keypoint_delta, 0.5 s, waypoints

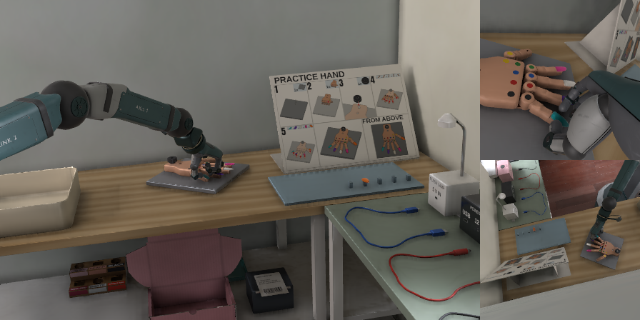R -132 568 1521, -17 96 20, 81 2 58, 9, tips 18 30 106, 18 64 107, 6 44 69. Base. Camera 591, -2 32 95, 100 6 0

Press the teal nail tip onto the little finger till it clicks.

R494491498495499497503500502t500499500i500501501m500500504 B500500500
